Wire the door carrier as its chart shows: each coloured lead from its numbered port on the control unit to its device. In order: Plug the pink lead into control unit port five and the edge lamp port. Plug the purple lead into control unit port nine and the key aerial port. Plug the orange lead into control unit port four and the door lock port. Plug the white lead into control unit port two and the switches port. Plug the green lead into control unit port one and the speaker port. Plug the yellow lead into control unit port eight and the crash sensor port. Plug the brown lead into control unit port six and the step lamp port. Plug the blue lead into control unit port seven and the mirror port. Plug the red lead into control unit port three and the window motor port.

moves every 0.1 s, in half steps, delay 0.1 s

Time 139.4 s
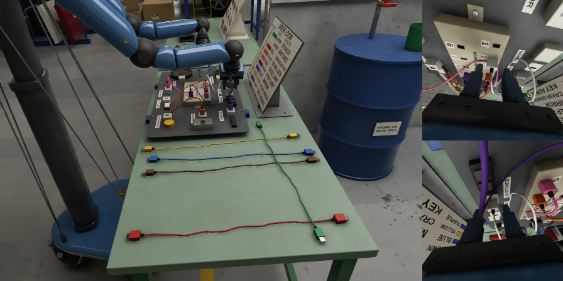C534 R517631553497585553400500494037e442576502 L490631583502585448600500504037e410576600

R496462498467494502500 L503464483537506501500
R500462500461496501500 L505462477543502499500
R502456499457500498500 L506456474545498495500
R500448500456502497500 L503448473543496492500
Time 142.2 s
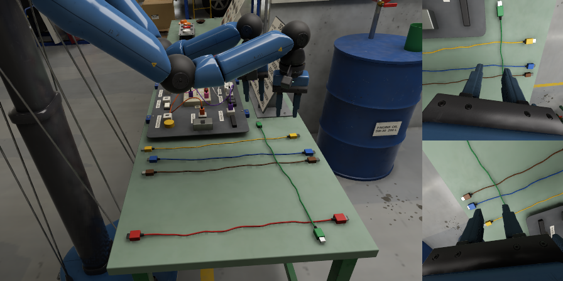C534 R555611446500600500402500518037e478567431 L535611472510599502598490482037e456577503

B510469486
B507478490
B504488495
hold
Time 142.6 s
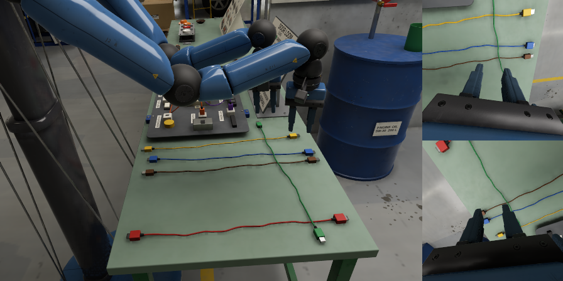C534 R559611427500600500402500522037e482567412 L540611454510599501597490478037e464577485

hold
hold
hold
hold
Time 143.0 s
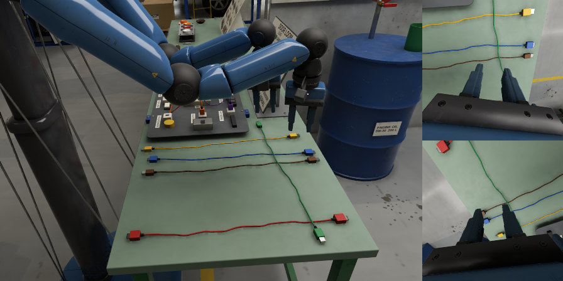C534 R559611429500600500402500522037e482567413 L539611456511599500597490479037e464577485

hold
R500502497 L500502497
R498510501e500512500 L498512501e500512500
R498524504e500528500 L498526504e500528500
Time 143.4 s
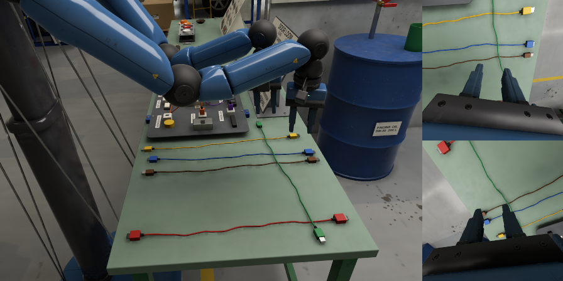C534 R559611427500600500402500522037e482567413 L540611455511599501597490478037e464577485

R500538503e500540500 L500538503e500538500
R500548500e500542500 L500546500e498542501
R502552499e497542500 L502550499e498542501
R500544497e500540500 L500544497e500540500
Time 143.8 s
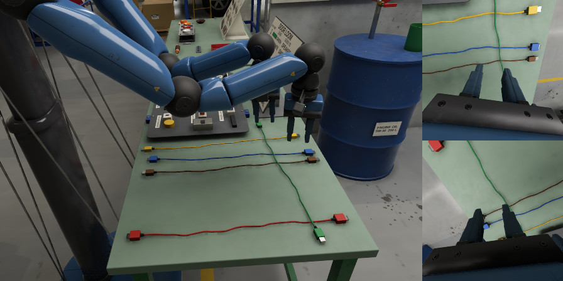C534 R559621428500600500402500522037e482575413 L540621456510599501597490479037e463584485

R499538498e500540500 L499538498e500540500
R498536501e500540500 L498536501e500540500
R500538503e500540500 L498538501e500540500
R500540503e500540500 L500540500e500540500
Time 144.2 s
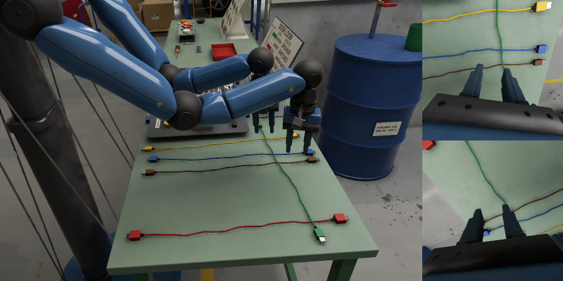C534 R559630428500600500402500522037e482584412 L540630455511599501597490478037e463593485

R500540500e500540500 L500540500e500540500
R499538498e500540500 L500538500e500540500
R499534498e500540500 L500536500e500540500
R500528500e503538500 L500528500e503538498
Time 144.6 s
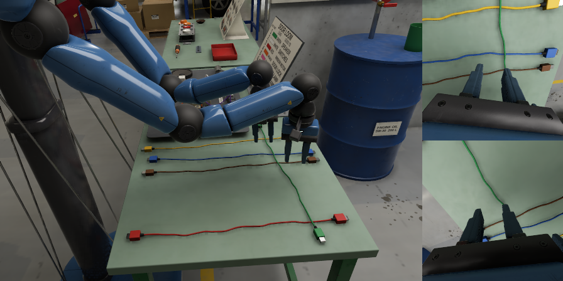C534 R559639428500600500402500522037e482593413 L540639455510599501597490478037e463602485

R500516500e503526500 L498514501e503526498
hold
hold
hold
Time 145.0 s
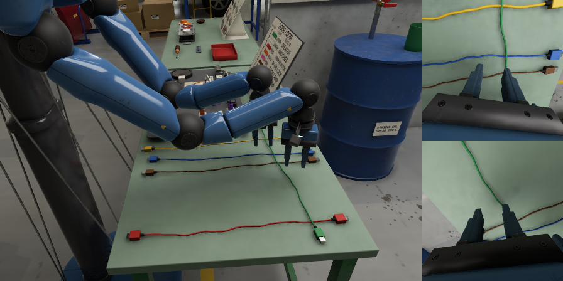C534 R559642428500600500402500522037e482599413 L540642455511599501597490478037e464608485

hold
hold
R504506468482496498495 L511508529507492503495
R505512435463494497500 L523512560515482504500
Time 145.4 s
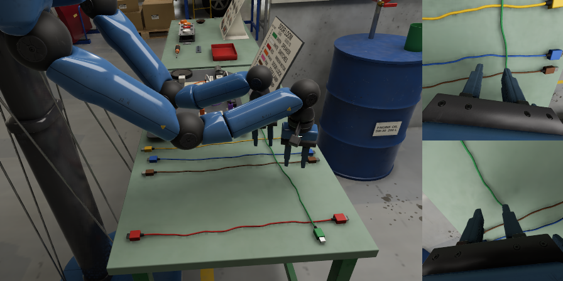C534 R559642427500600498402501521037e482599413 L540642456510599501597490479037e464608485

R506508425457492498500 L525510570518480504500
R504502426456490500500 L520508569516480506500
R504496426456488500500 L517504569515480504500
R502494430457488501500 L513502567517482503500
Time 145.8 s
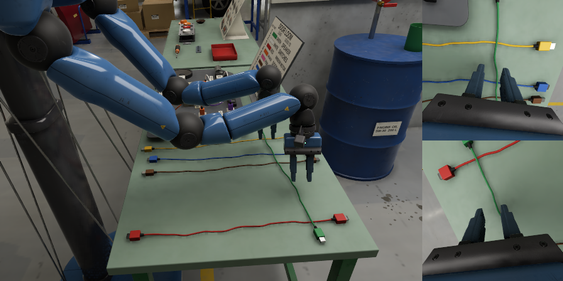C534 R560644411503594467401508513032e481599413 L545644472505599515600496494032e468605488

R501496433458488503500 L510502566518484504500
R501496436456486504500 L510506566518484504500
R501496443457484506500 L508512563515484504500
R503498446457484506500 L506516564515484504500
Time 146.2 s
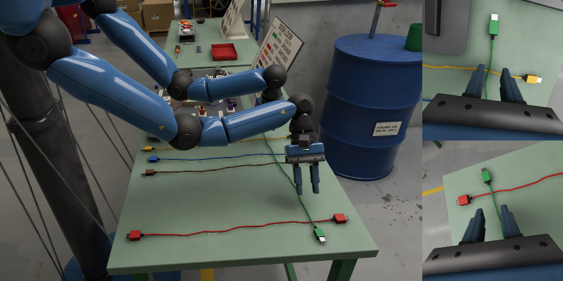C534 R561643396506579439400507500032e480600414 L547646486499596528600499506032e472603491

R505500452459484507500 L504518564515484504500
R504502460461486508500 L502516558515486504500
R501500477476490505500 L500508534510492503500
hold
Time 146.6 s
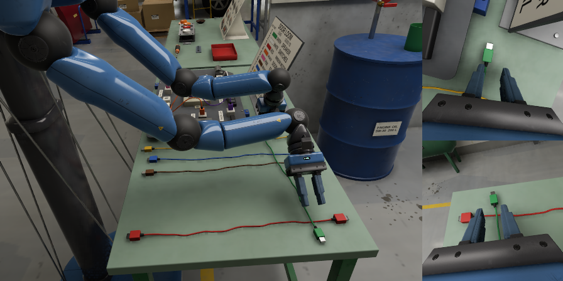C534 R562643386510559420401500488032e479601415 L548649500492592538598501518032e475601494

R499500498
L499500498
R499502496
R501514470499502498500
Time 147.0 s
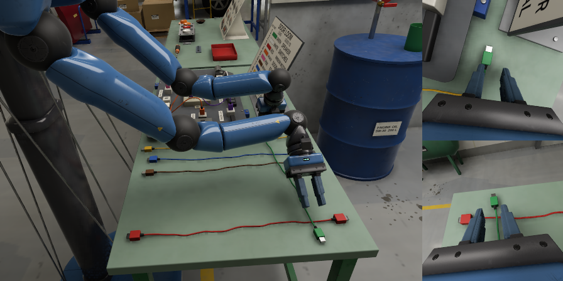C534 R562643386511558419401500487032e478601415 L548649500492592538598502518032e475601494

R502526444
R502530444
R502530457
R500526476
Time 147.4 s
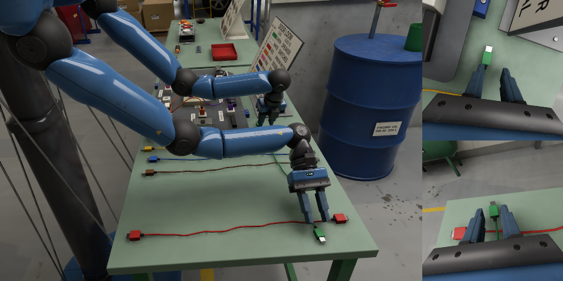C534 R563649375510557419401500488032e479602410 L548650500492592538598502518032e475601494

R500522493
R498512501
hold
hold
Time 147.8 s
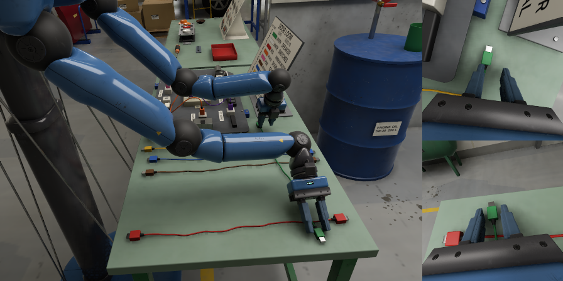C534 R563653374510557419401500488032e479602409 L548650500492592538598502518032e475601494

R500500500500500500468
hold
hold
hold
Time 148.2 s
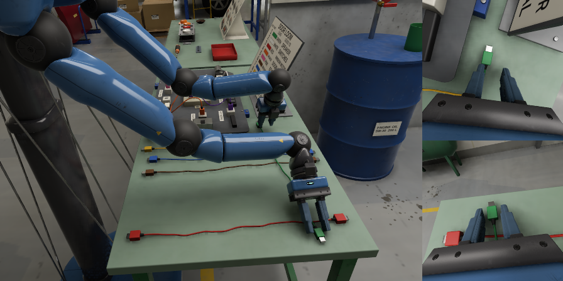C534 R563653374510557419401500488032e479601409 L548650500492592538598502518032e475601494

hold
hold
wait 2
R499478498517502503500 L500500500503500500500
R497460500535502507500 L497498500507500503500
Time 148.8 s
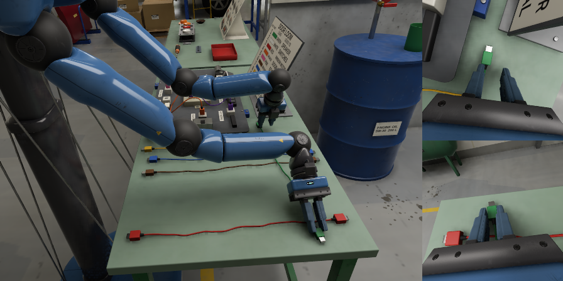C534 R563653374510557419401500488018e479601409 L548650500492592538598502518032e475601494

R496458501541498510500 L495488496515500504500
R495462503541494510500 L494480495522500504500
R496468508543490512500 L491476491531502505500
R497474510541486513500 L490476490537502508500
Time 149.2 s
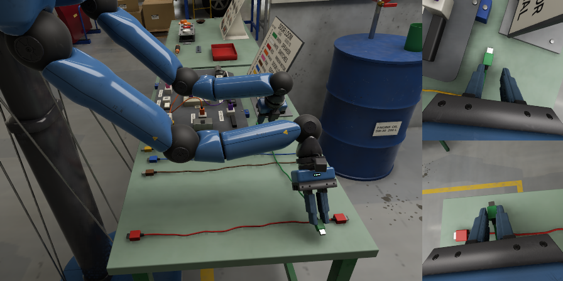C534 R562644374507579439401498486018e478603404 L547647499489587548598502518032e476599491

R499476513540482511500 L492478486542504507500
R499476516540478508500 L492484486542508504500
R497470517539474507500 L493492483543510502500
R496468515535474505500 L493498480540510501500
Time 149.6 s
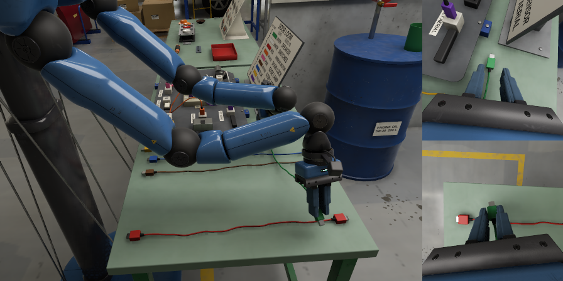C534 R561639377506594467404496471018e480602398 L546643497488568572599502515032e478594483

R499478508521484502500 L495500486524508500500
R500492503507494500500
hold
R500500503
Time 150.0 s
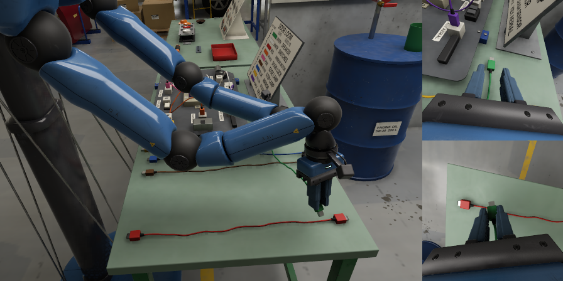C534 R561634379508598484409500458018e481601395 L545643494492553585600499510032e480589476

hold
hold
hold
L496514525496496501500
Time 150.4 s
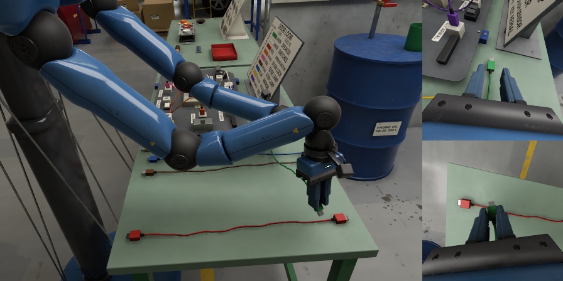C534 R561634380508598484409500458018e481601395 L545643494492553584600500510032e480589477

L493530549493494500500
L495534545493496500500
L496528530
L498524514499498498500
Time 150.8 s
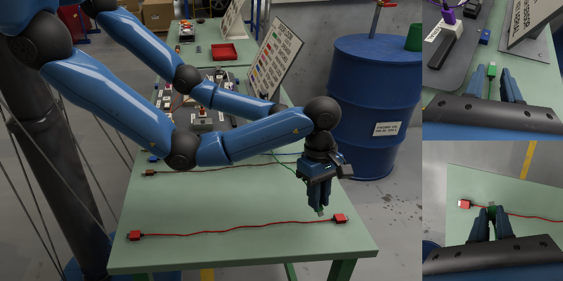C534 R561634379508598484409500458018e481601395 L544648501489557582599500513032e479593481

L498520504
L502510499500500500500
hold
L500500500
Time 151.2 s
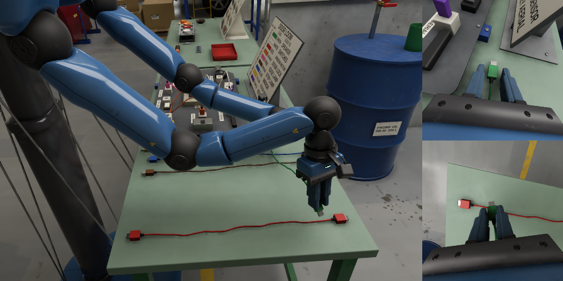C534 R561634379508598484409500458018e481601395 L544652503489557582599500514032e480592482

L498500501500500500468
hold
hold
hold
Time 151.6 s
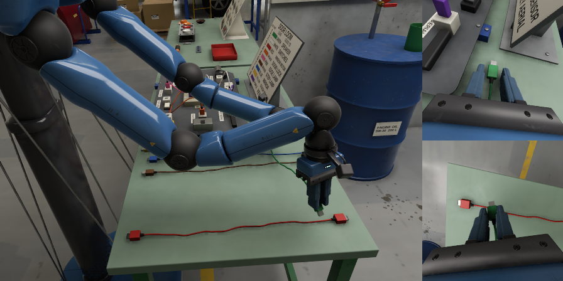C534 R561634379508598484409500458018e481601395 L544653504489557582599500514025e480592482

hold
hold
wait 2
R500496500 L500496500
R500488500e500486500 L500486500e498490501
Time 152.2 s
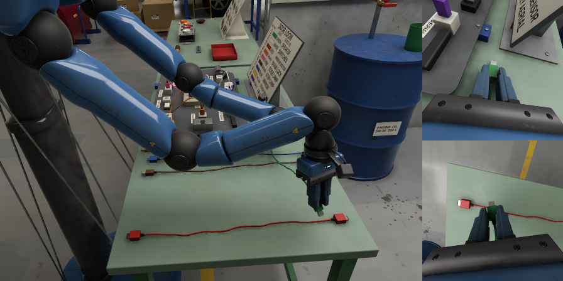C534 R561634379508598484409500458018e481601395 L544652503489557582599500514018e480592482

R500474500e500474500 L500474500e498474501
R500462500e500464500 L497464500e498466501
R497452500e502460499 L497454500e494468502
R497450500e502458499 L498450501e492470503
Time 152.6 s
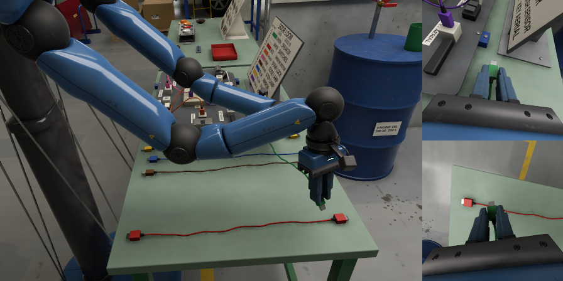C534 R561626379508598484409500458018e481594395 L544644503489557581599500513018e479586482

R500456500e502460499 L498456501e497466502
R500464500e500462500 L500464500e500462500
R500464500e500462500 L500464500e500462500
R500460500e500460500 L500460500e498462501
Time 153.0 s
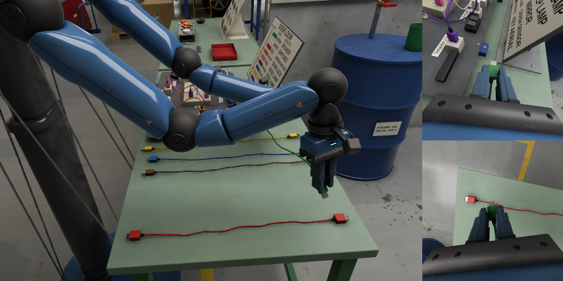C534 R561618379508598484409500458018e481587395 L544636503489557582599500513018e479580482

R500462500e500460500 L500462500e500460500
R498462501e500462500 L498462501e500462500
R498460501e500462500 L498460501e498464501
R500460500e500462500 L500460500e498462501
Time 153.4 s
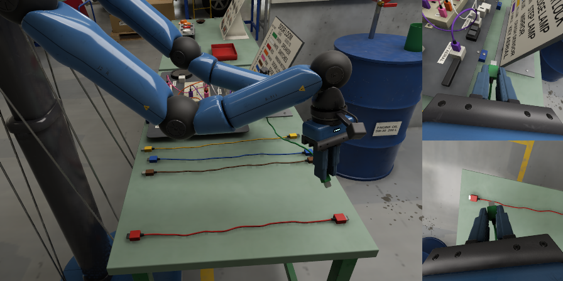C534 R561609379508598484409500458018e481579395 L544628503489557582599500513018e479571482

R500464500e500462500 L500464500e500462500
R500464500e500464500 L500464500e500464500
R500464500e500464500 L499464498e500464500
R499464498e498464501 L499464498e500462500
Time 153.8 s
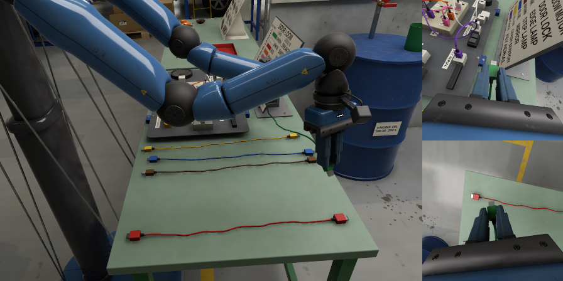C534 R561600379508598484409500458018e481568395 L544618503489557582599500514018e479561482

R497468500e497464500 L498468501e502460499
R498478501e496468501 L498478501e506456498
R498490501e497482500 L500490500e504474499
Re500496500 Le500494500
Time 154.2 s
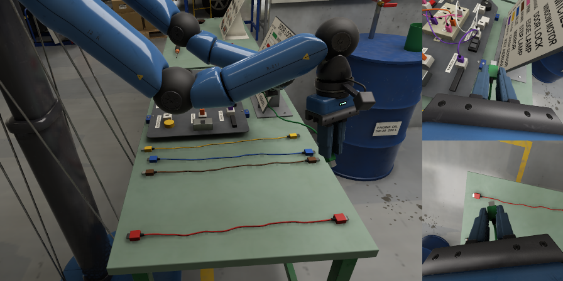C534 R561595379508598484409500458018e481563395 L543614503489557582599500514018e480554482

hold
hold
hold
R504508544504512499500 L495514479480500499500
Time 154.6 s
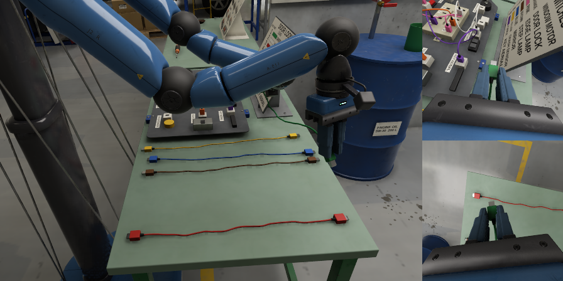C534 R561596379508598484409500458018e481562395 L544614503489557582599500513018e480553482

R510520586509524496500 L490528458461502501500
R510522603509528496500 L487526450456504500500
R504522603510528497500 L489520449454506498500
R499522602510528500500 L489512446454510498500
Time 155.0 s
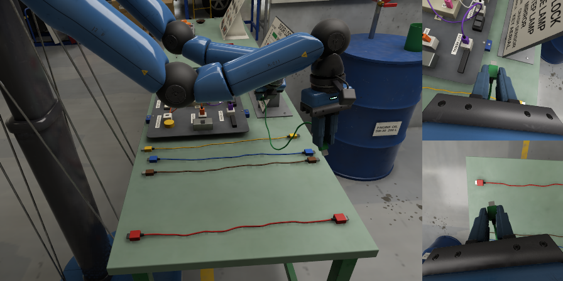C534 R563600397507599488403504475018e481562401 L542619494491577563599503511018e474560484

R495522597510528500500 L487504443456514497500
R491522595510528500500 L483494441458516496500
R486522594510528503500 L481488442459518495500
R484520592510526503500 L478480445461520493500
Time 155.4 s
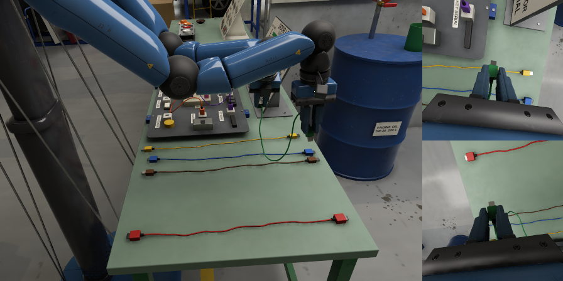C534 R561605419504600494400504497018e481561409 L539619481499594535600502498018e466569488

R482520592507526503500 L475472447461522493500
R476520591507528503500 L471466449463524492500
R475518582508526504500 L469464453467524492500
R483510549505514504500 L478476472479514495500
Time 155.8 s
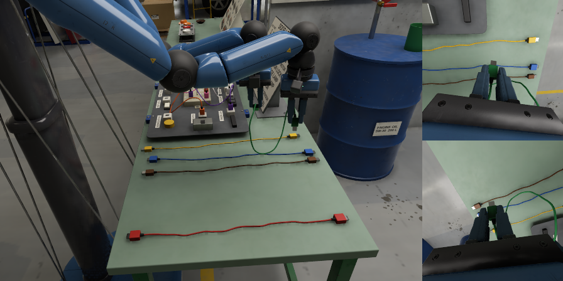C534 R557610439501600499402501518018e480561417 L533613470509599506598492482018e457575491

R496502515501504502500
hold
hold
R500498497
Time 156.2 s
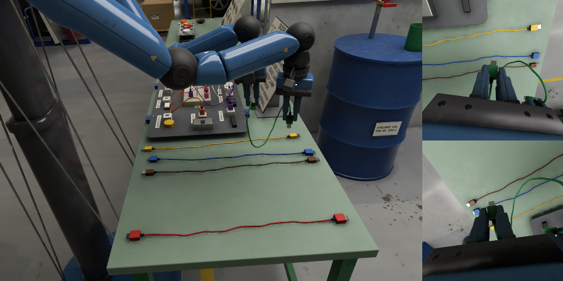C534 R556611443500600500402500522018e480560419 L531611467510599500597490478018e454577493

hold
hold
hold
L500498500 B500501500
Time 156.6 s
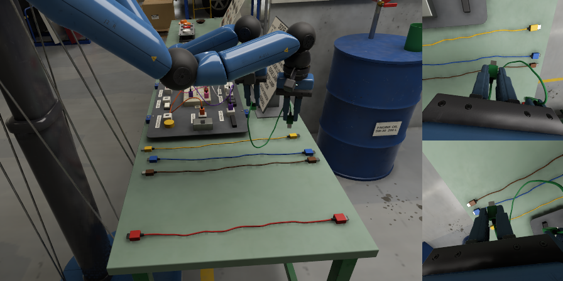C534 R556611443500600500402500522018e480560419 L531611467510599500597490478018e454577493

B499504501
B497508503
B495513504
B493518506
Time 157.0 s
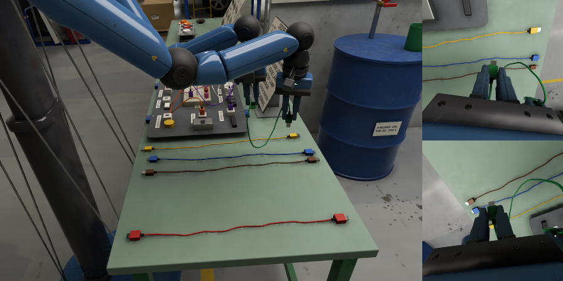C534 R555611446500600500402500521018e479560421 L531611470510599501597490479018e453577495

B492523507
B490527508
B488532510
B487535512
